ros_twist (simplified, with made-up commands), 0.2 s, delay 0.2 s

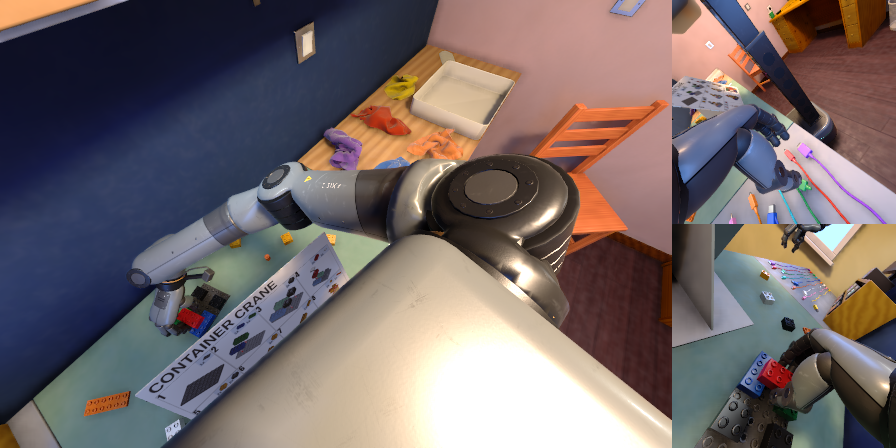R 451 180 42, -2 2 -100, -44 90 2, 29, tips 16 22 124, 25 68 125, 6 68 124, -14 43 57. L 17 580 106, -1 0 -100, 12 99 0, 50, tips 17 -13 124, 27 -80 125, 6 -80 124, -13 -40 67. Base. Camera 101 -44 737, 38 -34 -86, -66 -75 0

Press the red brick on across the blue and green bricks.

right_twist: {linear: {x: -0.002, y: -0.002, z: 0.079}, angular: {x: 0.00, y: 0.00, z: 0.00}}
right_gripper: {position: 0.043}
right_thumb: {thumb_x: 0.000, thumb_y: -0.034, thumb_z: 0.000}
right_index: {index_x: 0.006, index_y: 0.036, index_z: 0.000}
right_middle: {middle_x: 0.000, middle_y: 0.038, middle_z: 0.000}
right_ring: {ring_x: 0.000, ring_y: -0.005, ring_z: 0.015}
left_twist: {linear: {x: 0.000, y: 0.000, z: 0.000}, angular: {x: 0.00, y: 0.00, z: 0.00}}
left_gripper: {position: 0.050}
left_thumb: {thumb_x: 0.000, thumb_y: 0.000, thumb_z: 0.000}
left_index: {index_x: 0.000, index_y: 0.000, index_z: 0.000}
left_middle: {middle_x: 0.000, middle_y: 0.000, middle_z: 0.000}
left_ring: {ring_x: 0.000, ring_y: 0.000, ring_z: 0.000}
cmd_vel: {linear: {x: 0.000, y: 0.000}, angular: {z: 0.00}}
